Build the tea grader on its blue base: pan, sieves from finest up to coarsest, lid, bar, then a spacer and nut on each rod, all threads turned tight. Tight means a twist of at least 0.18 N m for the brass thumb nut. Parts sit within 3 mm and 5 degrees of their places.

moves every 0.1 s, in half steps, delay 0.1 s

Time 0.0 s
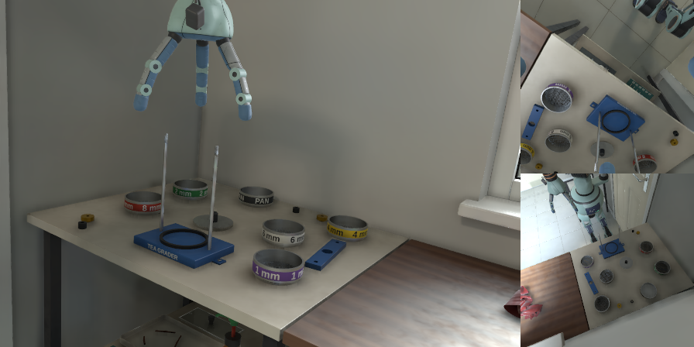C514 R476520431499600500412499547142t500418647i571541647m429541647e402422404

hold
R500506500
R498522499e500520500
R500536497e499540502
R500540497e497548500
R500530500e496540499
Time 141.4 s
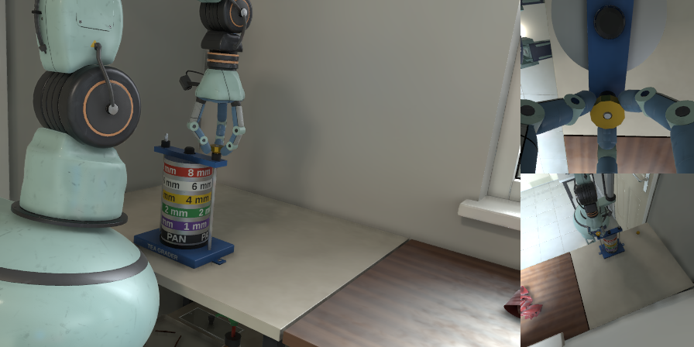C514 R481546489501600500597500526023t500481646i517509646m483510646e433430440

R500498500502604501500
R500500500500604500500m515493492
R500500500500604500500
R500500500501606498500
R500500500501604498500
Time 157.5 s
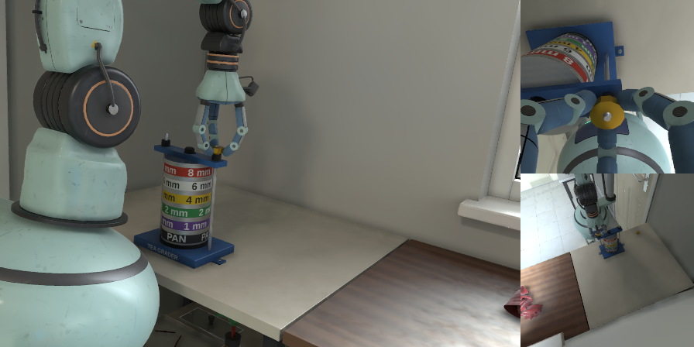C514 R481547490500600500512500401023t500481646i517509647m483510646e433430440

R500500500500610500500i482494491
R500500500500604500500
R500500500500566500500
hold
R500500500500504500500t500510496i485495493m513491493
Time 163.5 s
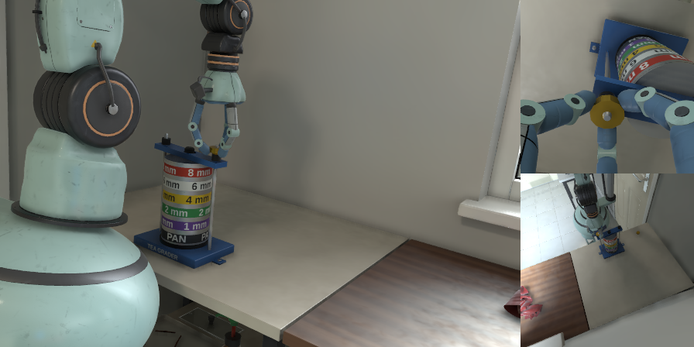C514 R481547490500600500456500590023t500480646i517509646m483510646e434430440

R500500500502604501500
R500500500502604501500
R500500500500604500500
R500500500500604500500
R500500500502606501500
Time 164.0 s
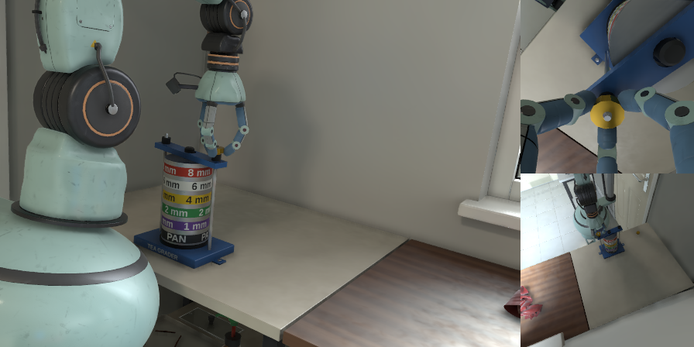C514 R481547489500600500550500587023t500481646i517509646m483510646e433430440

R500500500502604501500
R499500502502606501500
R499500502500604500500
R500500500500604500500
R500500500500606500500
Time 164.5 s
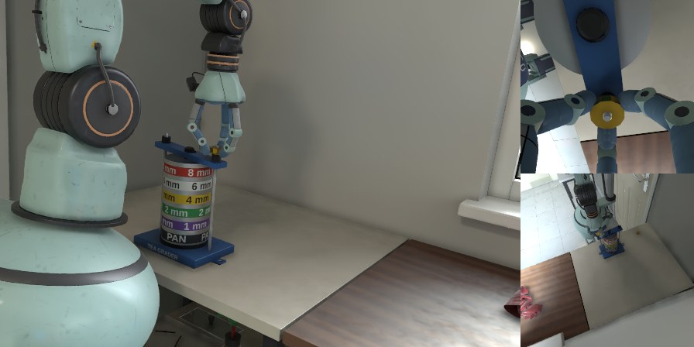C514 R481547489500600500600500498023t500481646i517509646m483510646e433430440

R500500500502606501500
R500500500502604501500
R500500500500606500500
R500500500500604500500
R500500500500602500500
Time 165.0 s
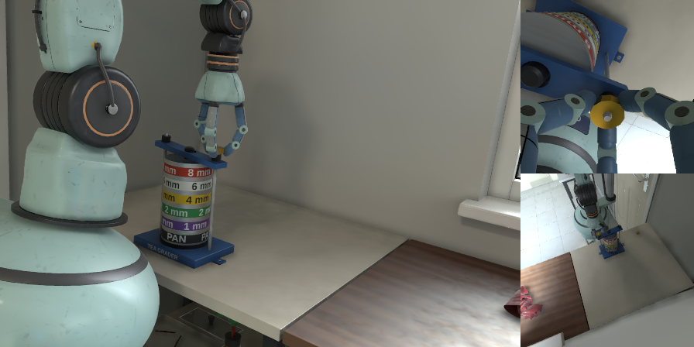C514 R481547489500600500562500422023t500481646i517509646m483510646e433430440

R500500500500604500500
R500500500500604500500
R500500500501604498500
R500500500501604498500
R500500500502596501500
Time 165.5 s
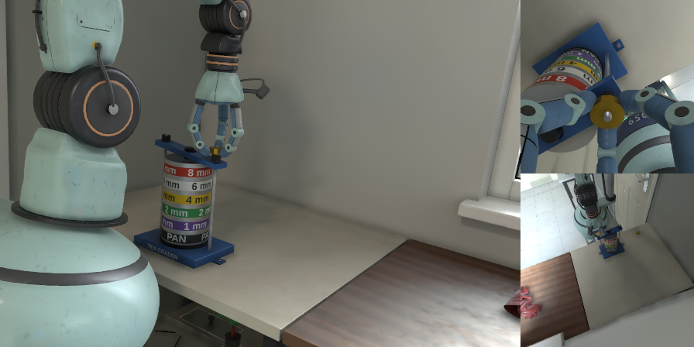C514 R481547489501600500469500405023t500481646i517509646m483510646e433430440

R500500500502560501500
R500500500500522500500
hold
hold
R500500500500498500500t500509496i487494494m511494495
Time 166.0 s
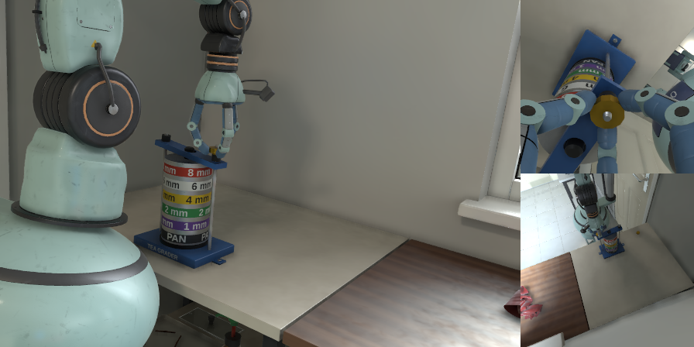C514 R481547489500600500445500416023t500481646i517509646m483510646e433430440

R500500500500494500500t500503499i496498498m504498498
R500500500500494500500t500499500i501500500m499500500
R500500500500486500500t500497500i503501500m497501500
R500500500500452500500t500495500i504502500m496502500
R500500500500418500500
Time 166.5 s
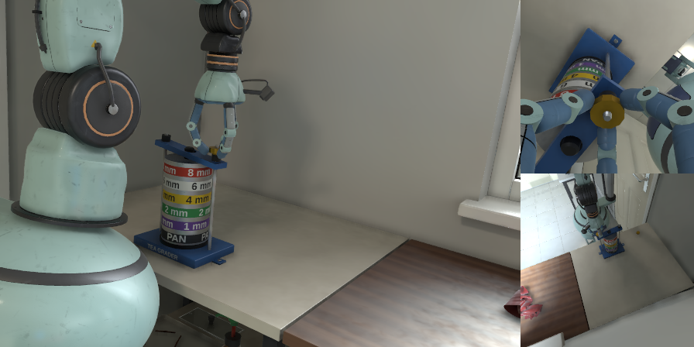C514 R480547489500600500470500405031t500476646i520511647m479511646e433430440

R500500500498400499500t500498500i502501500m499501500
R500500500498398499500t500499500i502501500m499501500
R500500500500398500500
R500500500500398500500t500499500i501501500
R501500498500396500500
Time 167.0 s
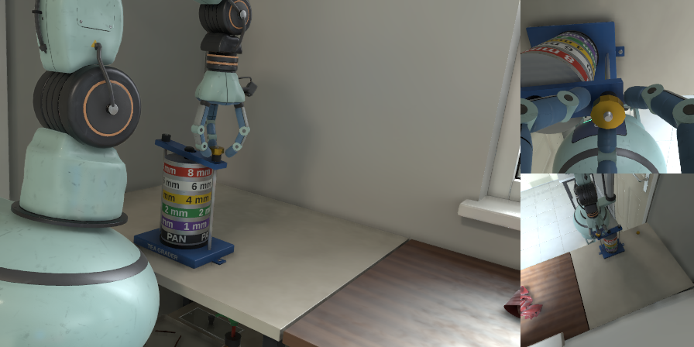C514 R480547490500600500553500415035t500474646i523513647m478512646e433430440

R500500500498396499500m499501500
R502500501498396499500
R502500501500396500500
R500500500500396500500
R500500500500396500500
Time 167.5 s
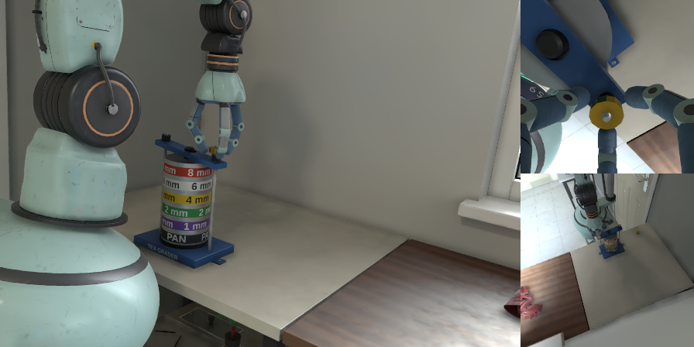C514 R481547490500600501600500496036t500474646i523513647m477513646e433430440

R500500500498394499500
R500500500498394499500
R500500500500396500500
R500500500500398500500
R500500500498396499500
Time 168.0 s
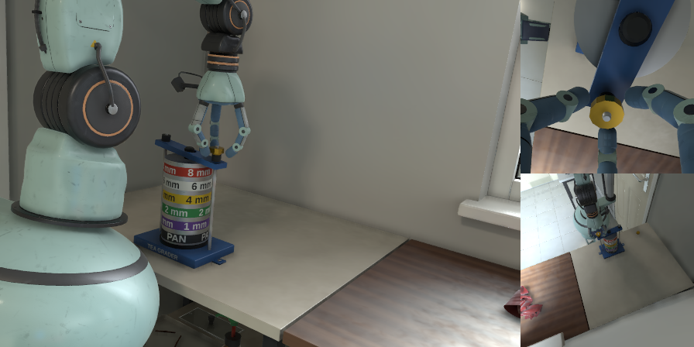C514 R481547490500600501558499581036t500474646i523513647m477513646e433430440

R500500500498398499500
R500500500498398499500
R500500500500396500500
R500500500500394500500
R500500500498398499500
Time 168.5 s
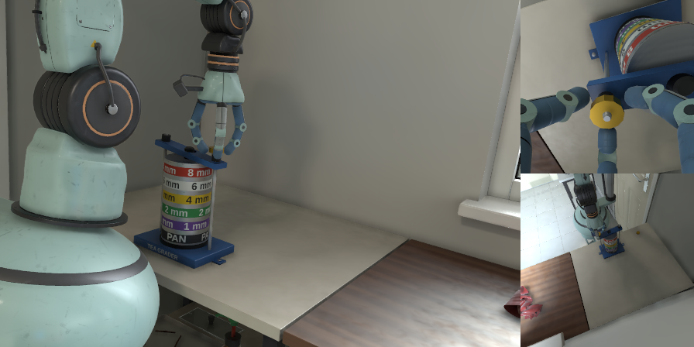C514 R481547489500600501465499594036t500474646i523513647m477513646e433430441

R500500500498398499500
R500500500500396500500
R500500500500396500500
R500500500498396499500
R500500500498394499500
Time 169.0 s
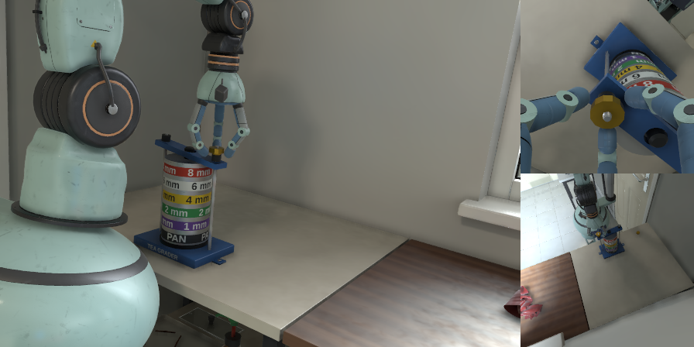C514 R481547489500600500403500524036t500474646i523513647m477513646e434430441

R500500500500398500500
R500500500500396500500
R500500500501404498500
R500500500501438498500
R501500498500478500500
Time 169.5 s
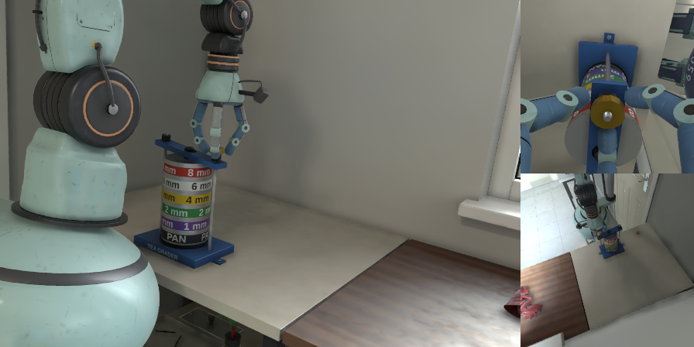C514 R481547489500600500418500443036t500474646i523513647m477513646e433430440

hold
hold
R499500502500504500500t500504500i496498500m503498500
R499500502500506500500
R500500500500506500500t500504500i496498500m503498500
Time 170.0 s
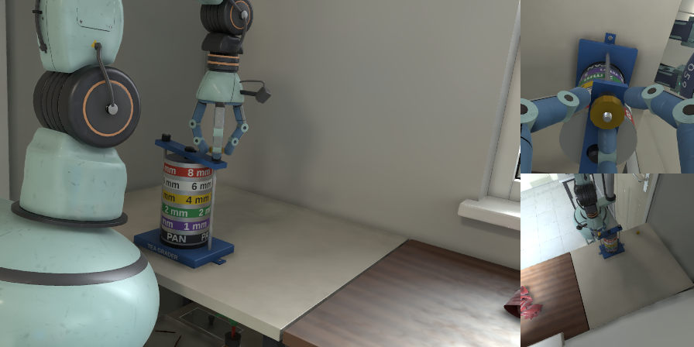C514 R481547490500600500417500445030t500477646i520511647m479512646e434430441

R500500500500514500500t500504500i495497500m503498500
R500500500500548500500t500504500m503498500
R500500500500584500500t500504500i500500499m503498500
R500500500500600500500t500501500i497499499m501499500
R500500500500604500500t500505498i490496496m506495497
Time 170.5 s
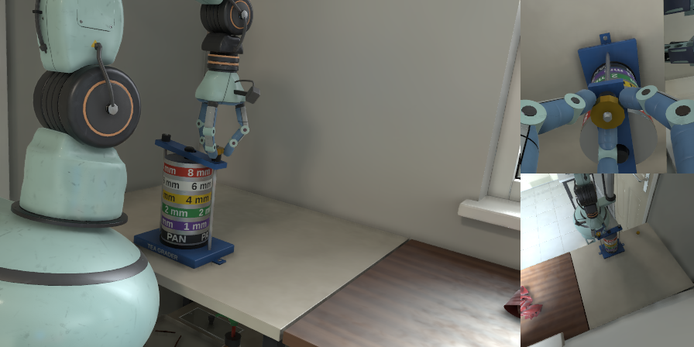C514 R481547490500600500400500495026t500480647i519510647m482512647e434430441

R500500500502604501500t500510495i484492493m512491494
R500500500502604501500t500511495i484492493m513491493
R500500500500604500500t500509496i487494494m510492495
R500500500500604500500i487495494
R500500500502604501500m509492495
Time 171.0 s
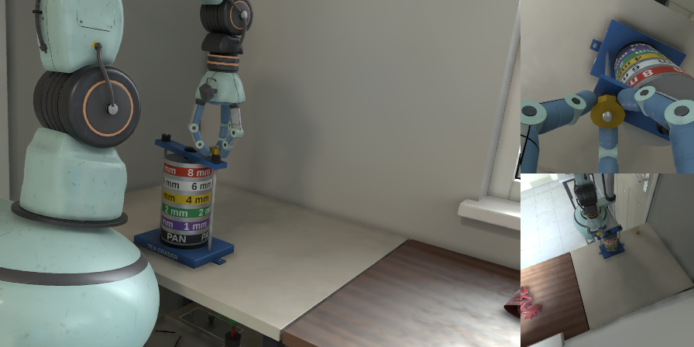C514 R481547490500600500440500580024t500481646i518509647m483511646e434430441

R500500500502606501500
R500500500500606500500
R500500500500604500500i485496494m509491495
R499500502502606501500t500511495i483495493m510490494
R499500502502604501500t500512494i481495492m511489493
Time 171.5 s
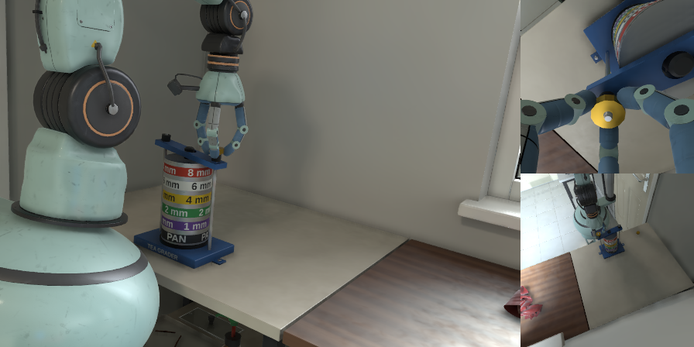C514 R481547489500600500533500594023t500481646i519507647m484511646e434430441

R499500502502604501500t500513494i480495491m511488492
R499500502500604500500
R500500503500606500500i479496491m510487493
R500500503502606501500i479499491m509486493
R503500500503606500500i480503492m508483492
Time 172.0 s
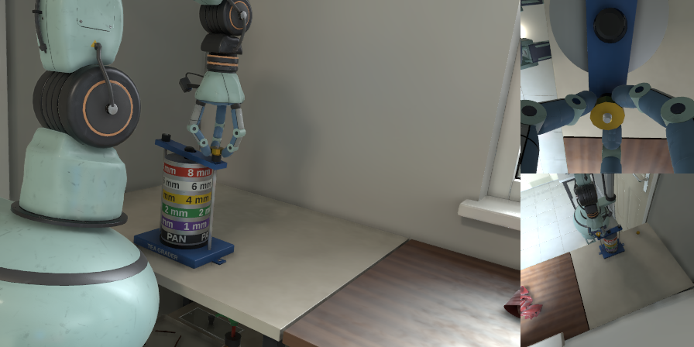C514 R480547490500600500597500526022t500481646i518502646m486514645e434430441

R501498498501604498500i480506493m507480492
R500498500500604500500i479508492m506479492
R503500500502606501500
R503498500502606501500
R499498494500608500500t501512494i482513495
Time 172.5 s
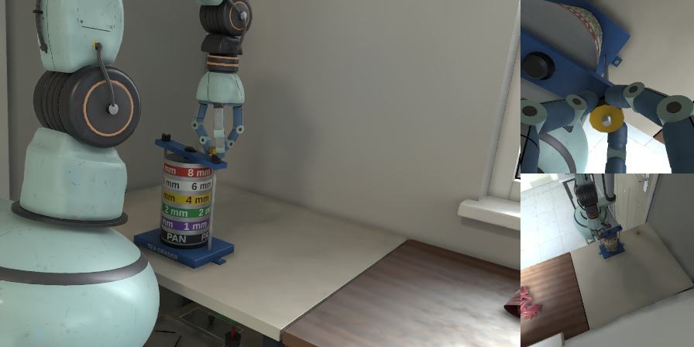C514 R481547490500600500576500435020t500482646i515500644m490519644e434430441

R496498492500606500500
R495498494500606500500
R492498494500606503500t500511495i487501495m503482495
R489498495500608503500
R489498495499608502500
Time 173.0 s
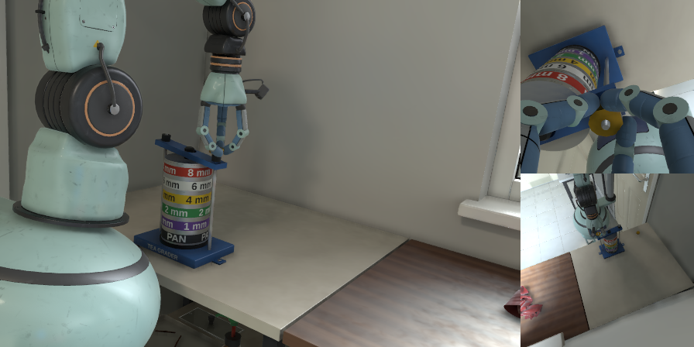C514 R482548490500600500488501401019t500484645i513493641m500521641e434430441

R491498496499600502500
R490496497500564500500t500511495i487508497m496480498
R488496499498524499500t500511496m492483502
Ri488508497m491485503
Rt500512495i487508497
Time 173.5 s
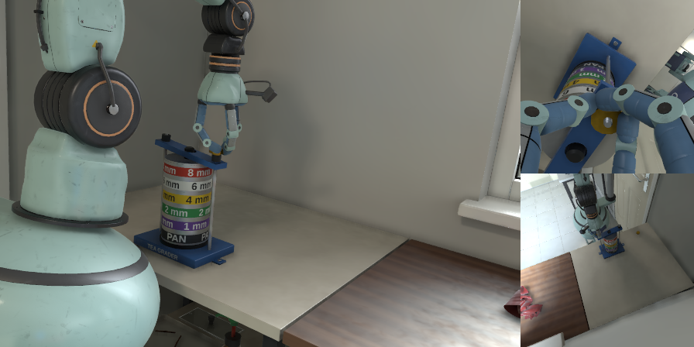C514 R482547490501600500444500417016t500484646i511491641m508516636e434430441

Ri488506497m492487503
Rt500507497i493508500m488489505
Rt500496499i504515503m479495508
Rt500489501i513520505m471499510
Rt500489501i514521505m467501510
Rt500492501i512519504m463502511
Rt500497500i505509501m459503512
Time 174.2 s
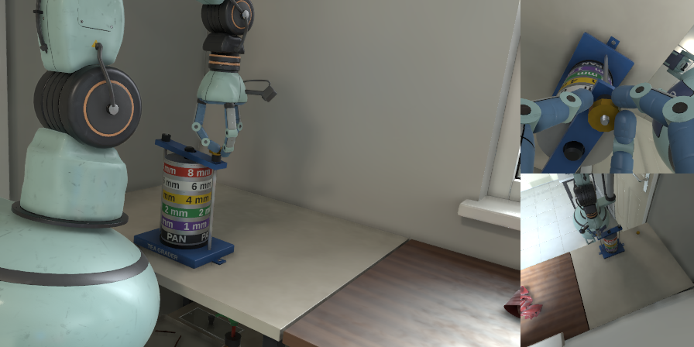C514 R481547489500600499444500417030t500473647i524511647m502516636e433430440

Ri500503500m457503512
R498508506m462502508
Ri498499500m497498500
Rm512496498
Rm516496498
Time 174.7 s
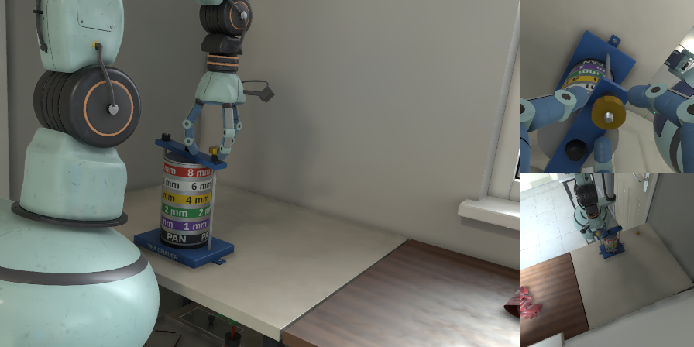C514 R481547490500600499444500417046t500472646i524514647m466516648e434430441

Rm510498499
hold
hold
R500500500500498500500t500505500i496497500m505497500
R500498500500494500500
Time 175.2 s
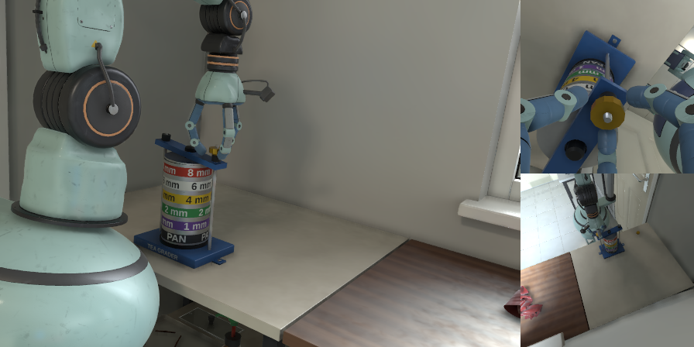C514 R481547489500600499444500417039t500473646i523514647m476514647e434430441

R500498500500492500500t500505500i495497500m505497500
R500500500500490500500t500505500i495497500m505497500
R500500500500476500500t500505500i495497500m505497500
R500500500500456500500t500505500i499500500m505497500
R500500500500434500500t500503498i495497497m506498497
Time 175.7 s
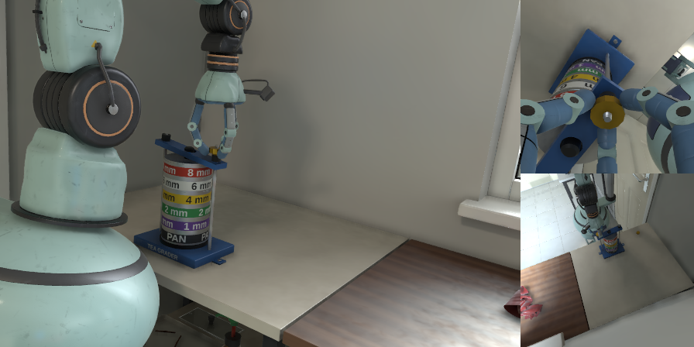C514 R481547490501600500458500409026t500480647i518511647m481510648e434430440

R498500499500418500500t500508496i489493494m513495494
R500500497500412500500t500512494i484489491m519493490
R501500498500412500500t500511495i486488492m518497492
R500500500498410499500t500512494i487485491m521500491
R500498500498410499500t500513494i488483491m523502490
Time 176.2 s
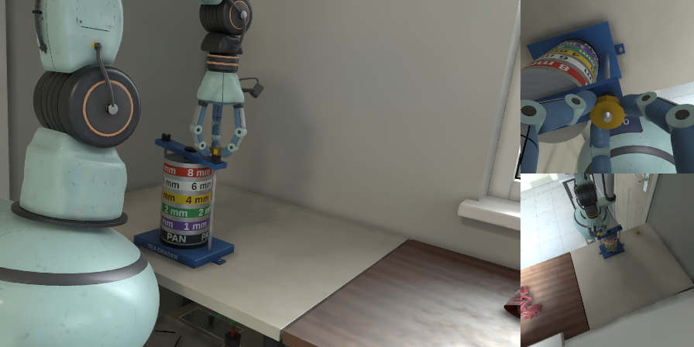C514 R481547490500600500532500405023t500481646i514513646m480503646e434430440

R501498498500410500500t500512494i488483490
R501500498500410500500
R502500501500410500500
R503498502500416500500
R503498502500448500500
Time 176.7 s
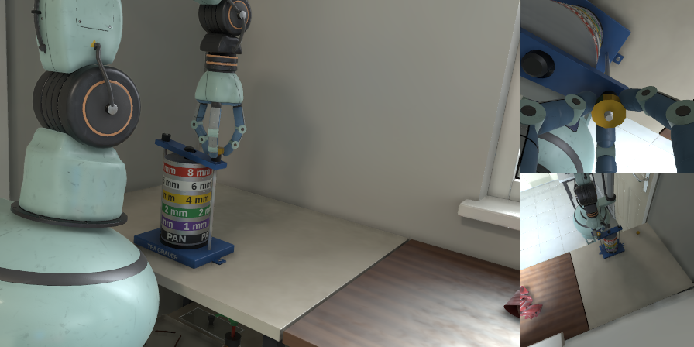C514 R480547489500600500592500461022t500482646i519509646m484508646e433430440

R502498504500482500500i483488490m518497491
hold
hold
R502498504501456498500
R502498504501412498500
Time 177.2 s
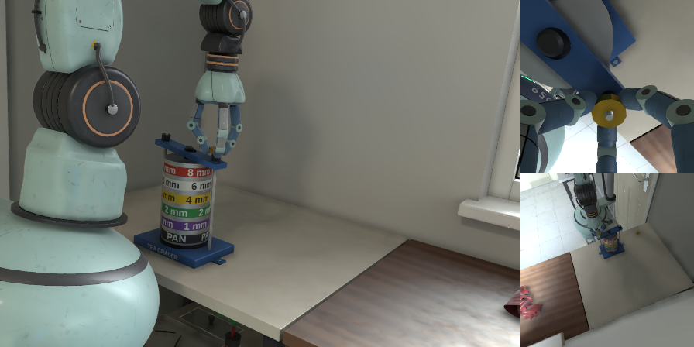C514 R480547489500600500598500479022t500482646i519509646m484509646e433430440

R502498504498394499500
R502498504498396499500
R502498504500396500500
R499498504500392500500
R499498504500394500500
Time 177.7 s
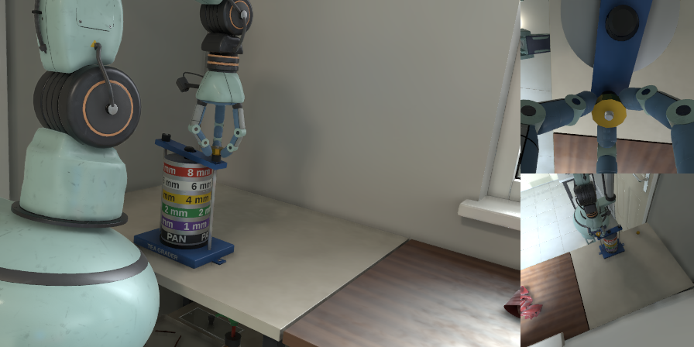C514 R481547489500600500572500570022t500482645i519509646m484509646e433430440

R498498503500394500500
R498498503498394499500i482488490m518498492
R498498503498394499500
R496498502500394500500
R497500500500394500500
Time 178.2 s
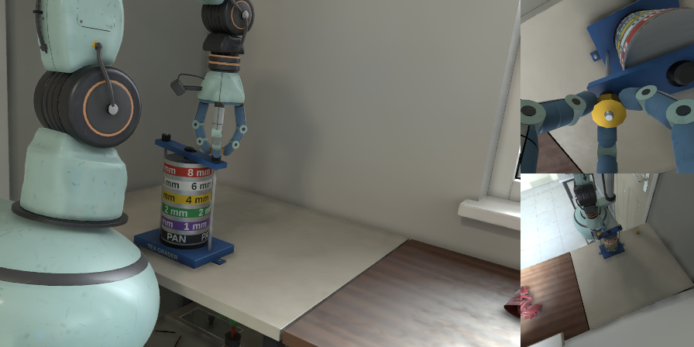C514 R481547489499600500481500598022t500482646i519509646m484509646e434430441

R497500500501392498500
R496498499500394500500
R496498499498394499500
R497500498498394499500
R497498498500394500500
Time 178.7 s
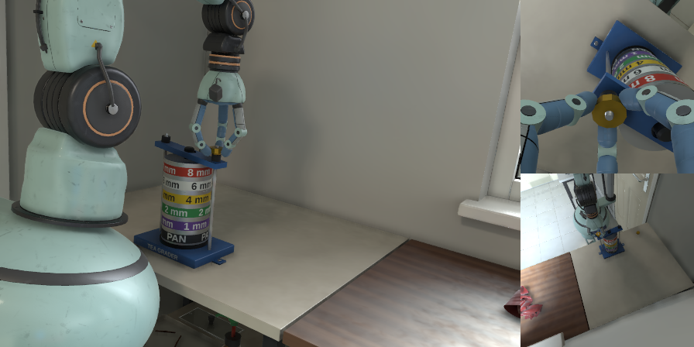C514 R481547490500600500407500537022t500482645i519509646m484509646e434430441

R497498498500392500500
R498500496500392500500t500511495i481488489
R498500496500400500500
R500498497500440500500
R501498496501478498500
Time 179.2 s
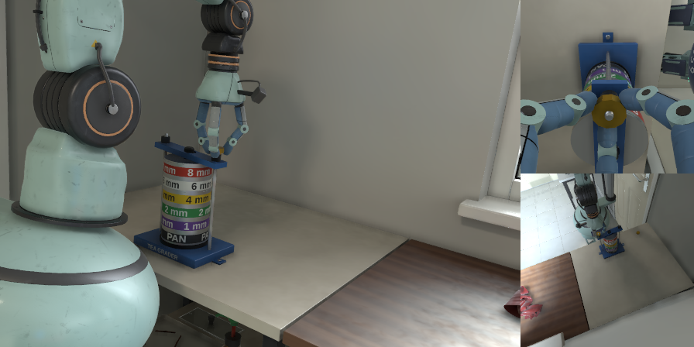C514 R481547490499600500415499447022t500482645i518510646m484509646e434430441

hold
hold
R501500496500504500500t500508497i486491493m513496494
R501500496500508500500t500503499i495497498m505499498
R501498496500510500500t500499500i501501500m499501500
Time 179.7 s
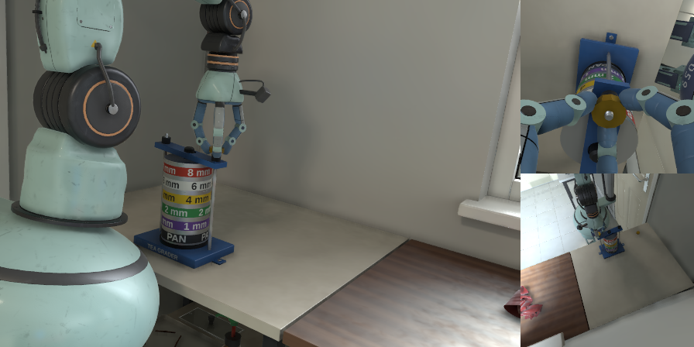C514 R481547490500600500417500444023t500481646i518510646m484509646e433430440

R502500497500516500500t500497500i503502500m498502500
R501500498499552502500t500496500i504502500m497503500
R501500498499590502500
R500500500500608500500
R500500500500612500500t500499500i501501500m497502500
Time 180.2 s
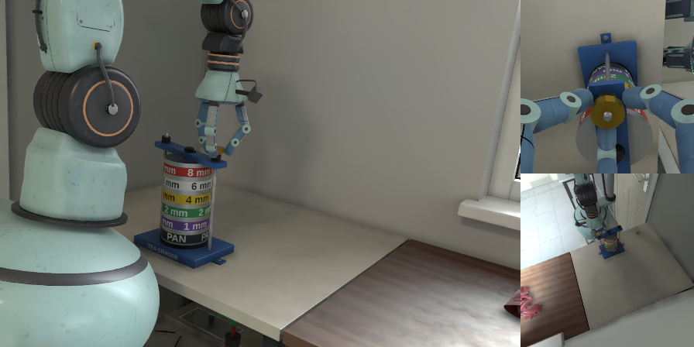C514 R481547489500600499401500489032t500476646i522512647m480511647e434430441

R500500500502612501500t500499500
R500500500502612501500t500498500
R500500500500610500500
R500500500500610500500
R500500500502610501500
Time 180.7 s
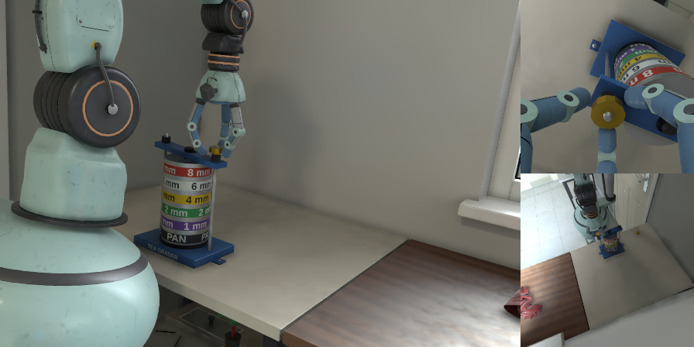C514 R481547489500600500450500586036t500474646i523513647m477513647e433430441

R500500500502610501500
R500500500500612500500
R500500500500612500500
R500500500502612501500
R500500500502612501500
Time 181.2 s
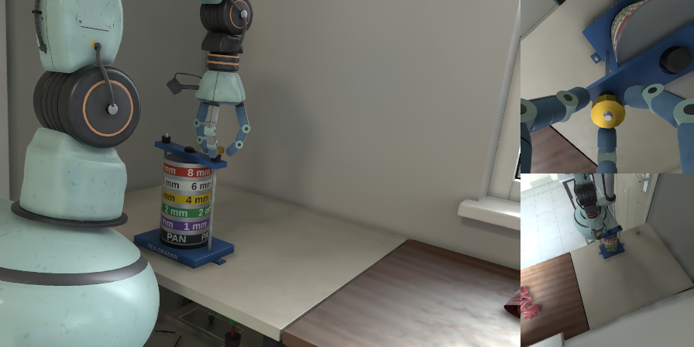C514 R481547489500600500540500592036t500474646i523513647m477513647e433430440

R500500500502610501500
R500500500502612501500
R498500499500612500500
R498500499499612502500
R500500500502612501500
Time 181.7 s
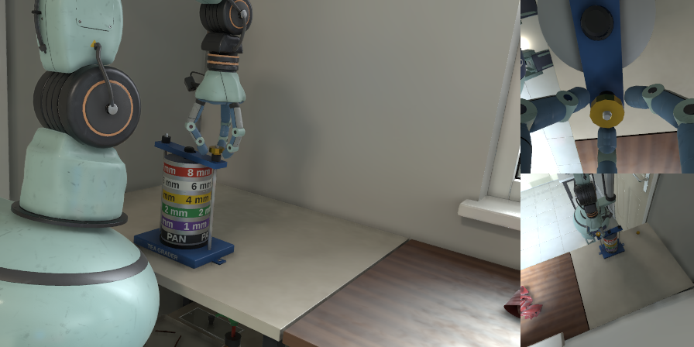C514 R481547489501600500599499512036t500474646i523513647m477513647e433430440

R503500500502612501500
R500500500502610501500
R500500500500610500500
R500500500500608500500
R500500500500602500500
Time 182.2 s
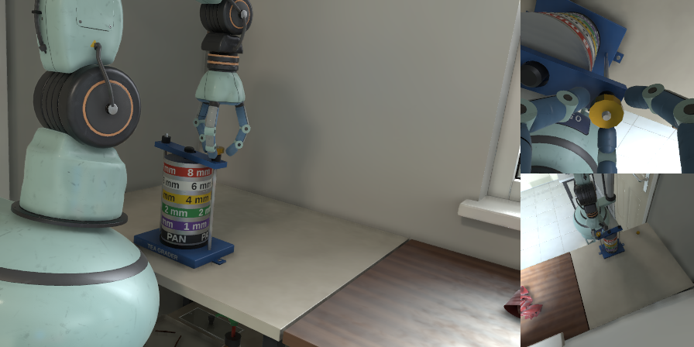C514 R481547489500600500560500420036t500474646i523513647m477513647e433430440

R500500500500566500500
R500500500500524500500
hold
hold
R500500500500496500500t500504500i495498500m504498500
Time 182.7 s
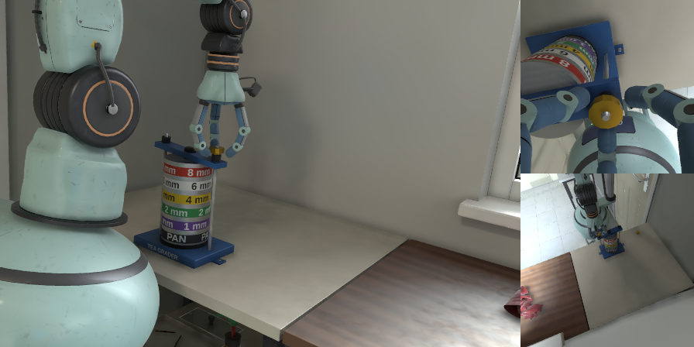C514 R481547489500600500525500403036t500474646i523513647m477513647e433430440

R499500502500494500500
R499500502500492500500t500504500m504498500
R500500500500486500500t500504500i495497500m504498500
R500500500500450500500t500504500m504498500
R500500500500412500500t500499500i500499500m504497500
